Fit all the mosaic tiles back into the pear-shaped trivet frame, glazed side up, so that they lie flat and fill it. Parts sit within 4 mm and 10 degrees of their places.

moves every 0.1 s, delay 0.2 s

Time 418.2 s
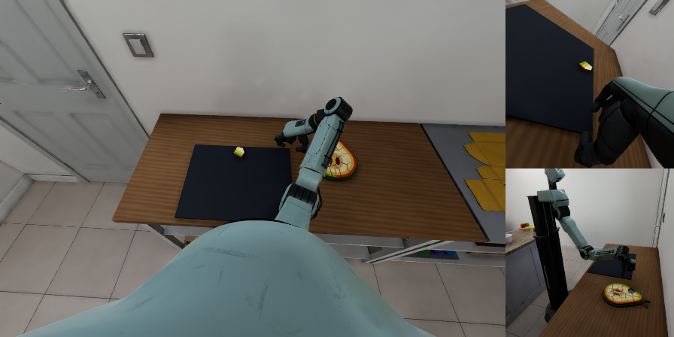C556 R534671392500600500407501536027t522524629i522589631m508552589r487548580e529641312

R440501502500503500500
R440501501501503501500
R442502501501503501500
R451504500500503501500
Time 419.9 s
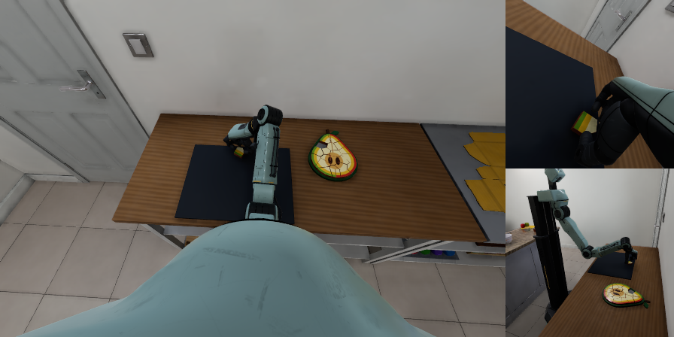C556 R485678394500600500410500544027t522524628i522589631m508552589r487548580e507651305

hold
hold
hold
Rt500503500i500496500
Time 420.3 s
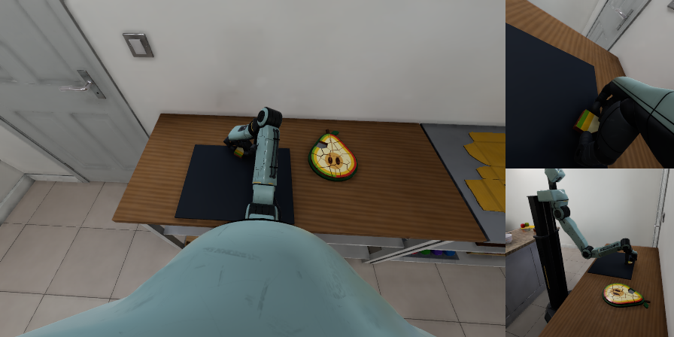C556 R485679394500600500410500544027t522524628i522589631m508552589r487548580e507651304

Rt500505500i500495500
Ri501495500
Rt500504500i501495500
Rt500500499i500498499
Rt500504498i500494497m500500497r500501497
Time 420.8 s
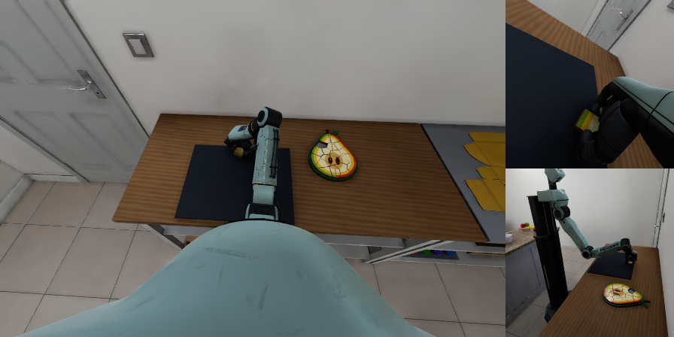C556 R485679394500600500410500544022t522528629i523584631m508552589r487548580e507651304

Rt501509497i502490496m500500496r500500496
Rt501511497i502490496
R500498500t501512497i502488496m500500496r500500497
R500496500m500500496r500500497
R500491500m500500496r500500497
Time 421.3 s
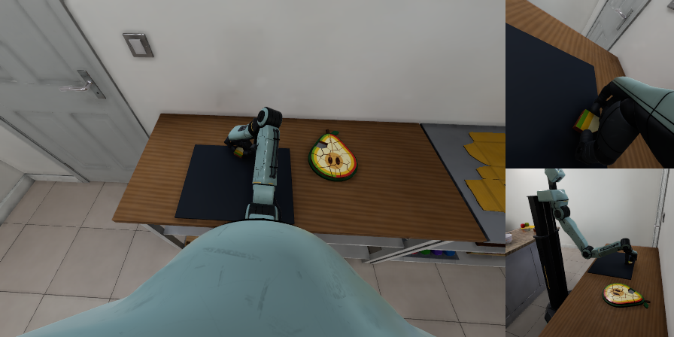C556 R485679394500600500410500544022t522527629i523584631m508552585r487548576e507651304

R501486500500501500500t501512496m500500496r500500497
R508485500500504500500m500500496r500501497
R517487501500508500500
R529490503500514500500m500501497r500501497
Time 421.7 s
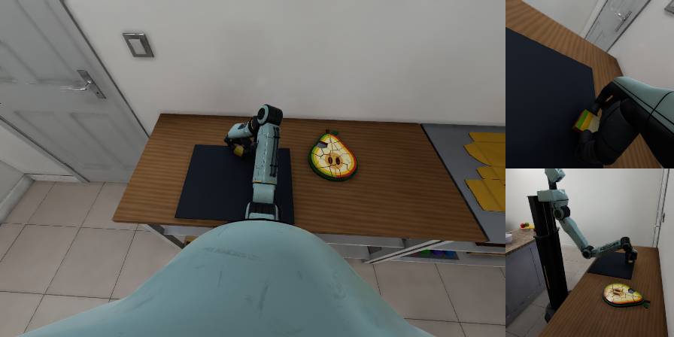C556 R485675394500600500411500546022t523527629i523583631m508553580r487549572e508650305

R541494504500520500500
R550498504500524500500
R557499505500528500500m500501499r500502499
R561500506500530500500
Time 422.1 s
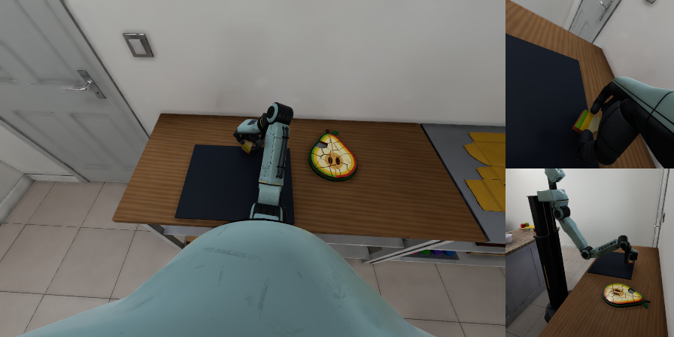C556 R500671395500600500425500566022t523527629i523583631m508554577r487550569e513652302

R562500506500530499500
R562500506500530499500
R562500506500531499500
R562500506500531499500
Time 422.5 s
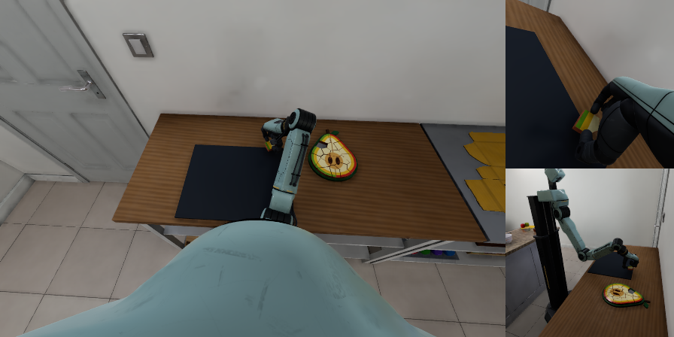C556 R526671398499600500461500592023t523527629i523583631m508554576r487552568e520652299

R562500506500530499500
R561500506500530498500
R562501506500531498500
R556502505500528499500
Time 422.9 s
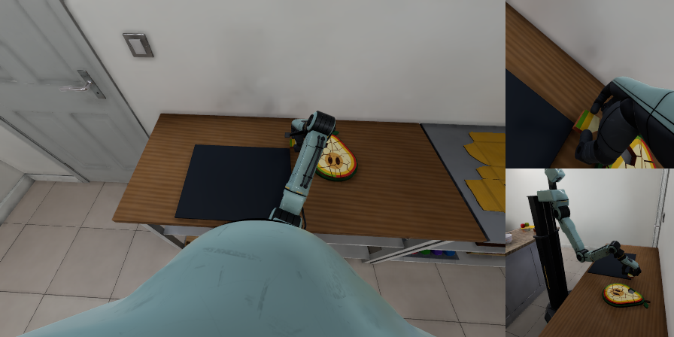C556 R557671401499600499512501599023t523527629i523583631m508554576r487552568e526650300

R546504504500522499500
R533506504501516498500
R520508503501511498500
R510507502500506499500
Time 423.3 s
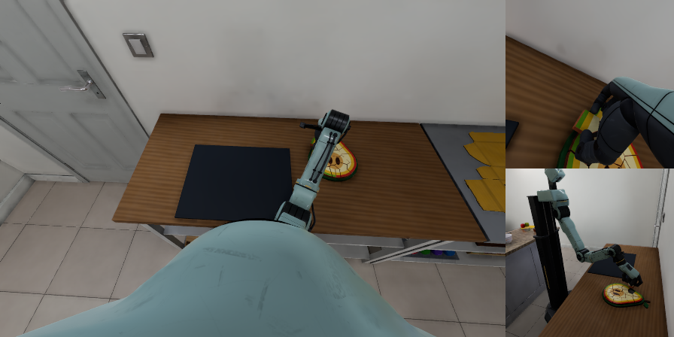C556 R576672403499600500543501590023t523527629i523583631m508554576r487552568e531647303

R504504501
hold
R499500500500500499500
hold
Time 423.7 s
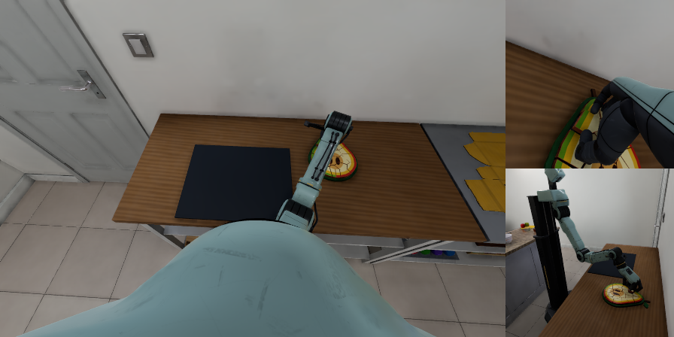C556 R580675403499600500550500587023t523527629i523583631m508554576r487552568e531646304

hold
hold
hold
R501500500
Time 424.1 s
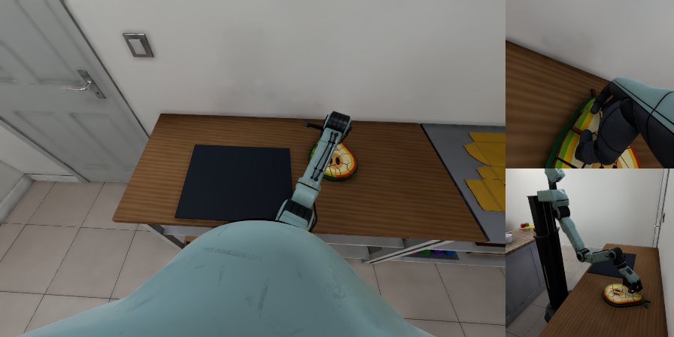C556 R580675403500600500550500587023t523527629i523583631m508554576r487552568e531646303

R501501500500501500500
R500503500
R500505500
R501506500
R501505499
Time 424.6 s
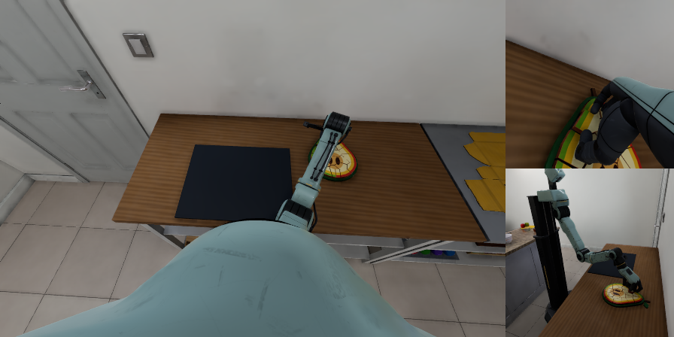C556 R580676404500600500551500586023t523527629i523583631m508554576r487552568e531647303

R500504500
hold
R499501501
hold
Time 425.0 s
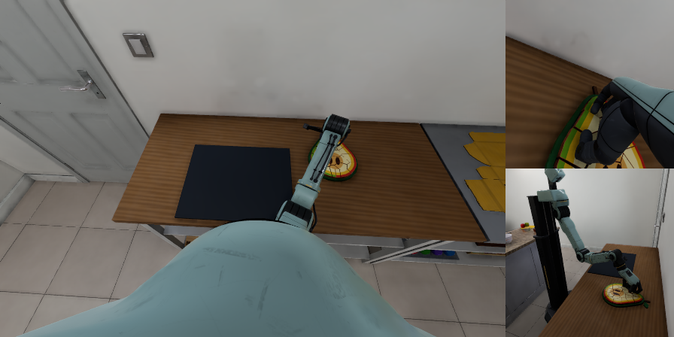C556 R581678404500600500551500586023t523527629i523583631m508554576r487552568e531647303

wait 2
R500500499t501506498i501494498
R499500499500499500500t500499500i500499500
Ri500501500
hold
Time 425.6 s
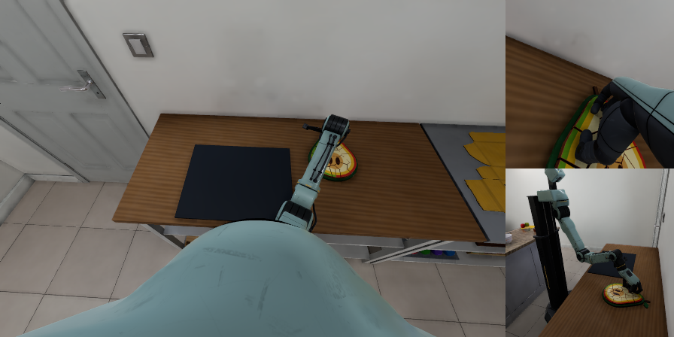C556 R580678403500600500550500587023t523527629i523583631m508554576r487552568e531647303

Rt500499500i500502500
R500499500t500498500i500502500
R500497500i500504500
R500493500i499503500m500499503r500499502
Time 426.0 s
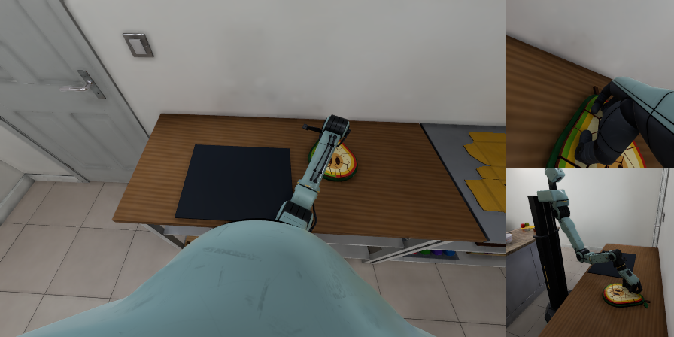C556 R580678403500600500550500587025t523526629i523585631m508554576r487552568e531647303

R499488500t499500500m500498508r500498506
R496485500m500498509r500497508
R488486502m500499508r500498508
R478487504t500500499m500500506
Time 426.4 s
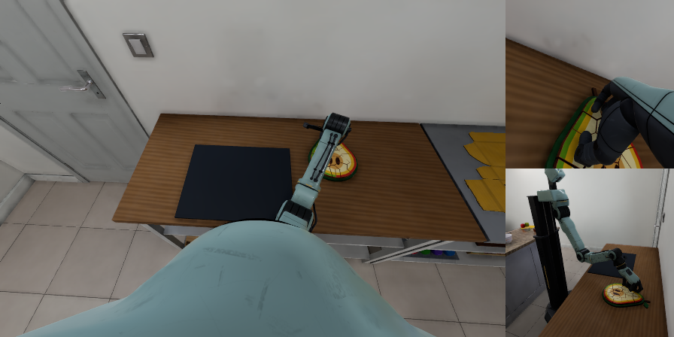C556 R580674403500600500550500587027t522525629i522588631m508553581r487550572e531646304

R464488506r500500503
R453488507500501500500
R445484509r500500501
R441480510m500500501
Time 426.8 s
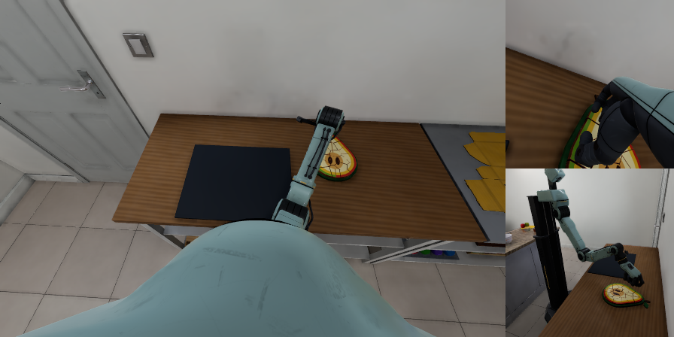C556 R565668406500600500550500586026t522525628i522588631m508552589r487548579e524648305

R438479511
R440481510
R448486508499501501500
R460491507
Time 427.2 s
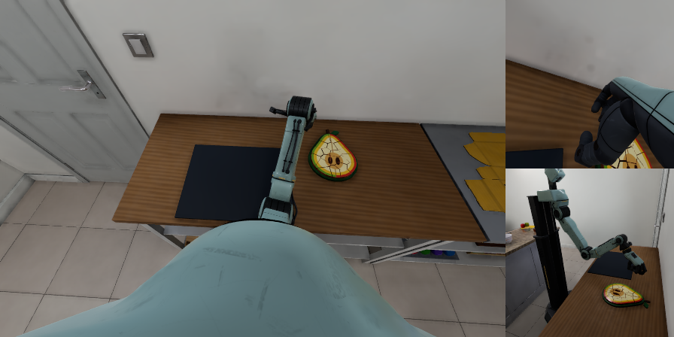C556 R542660409501600501551499586026t522525628i522588631m508552590r487548579e513647309

R473496505
R484499503500500500500
R494500501
hold
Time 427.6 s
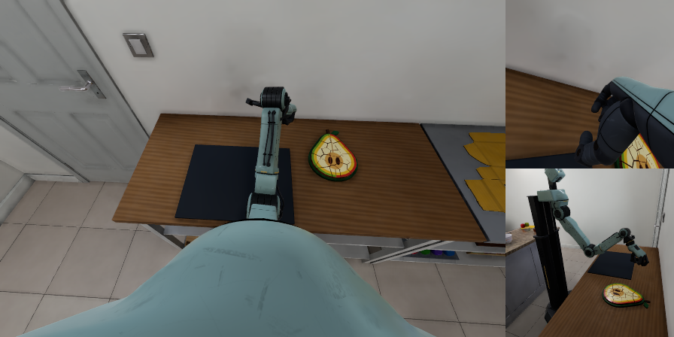C556 R526657412500600500552500586026t522525628i522588631m508552590r487548579e507646311

hold
hold
hold
hold
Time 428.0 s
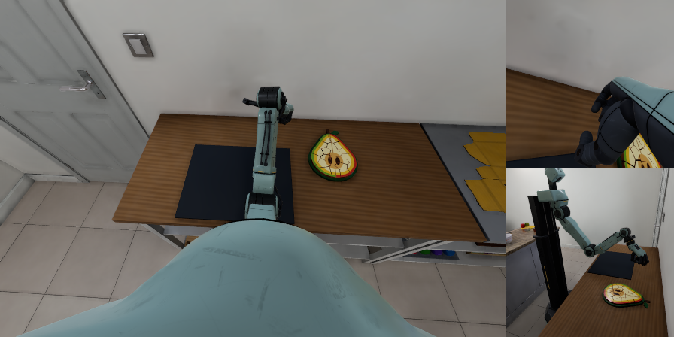C556 R525657412500600500552500586026t522525628i522588631m508552590r487548579e507646311

hold
hold
hold
hold
R499500500
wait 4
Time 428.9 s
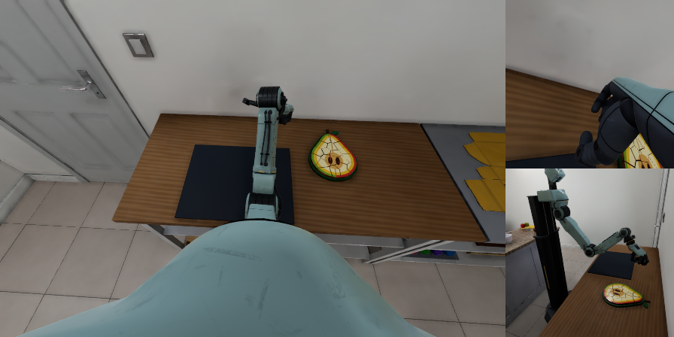C556 R525657412500600500552500586026t522525628i522588631m508552590r487548579e507646311

hold
hold
hold
hold
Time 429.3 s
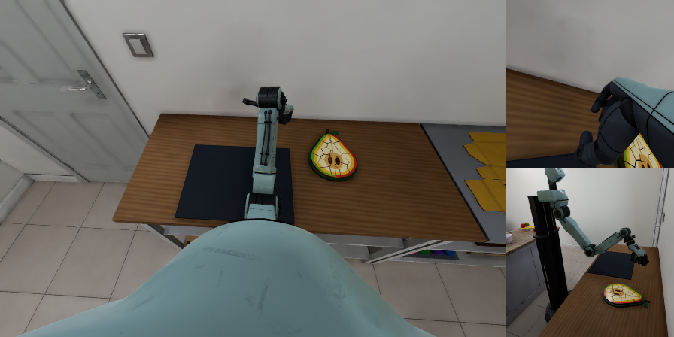C556 R525657412500600500552500586026t522525628i522588631m508552590r487548579e507646311

done
